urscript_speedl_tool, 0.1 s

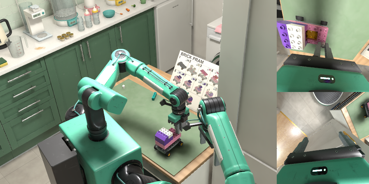R 191 962 932, 0 100 0, -28 0 96, 110. L 110 1210 1334, 0 100 0, 71 1 70, 14. Base. Camera 1314, -5 58 81, 100 8 0

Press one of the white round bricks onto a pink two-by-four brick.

speedl(in_tool([0.000, 0.000, 0.000, 0.00, 0.00, 0.00]), a=5) # right
rq_move(0) # right
speedl(in_tool([0.000, 0.001, 0.010, 0.00, 0.00, 0.00]), a=5) # left
rq_move(255) # left
set_base([0.000, 0.000, 0.00])
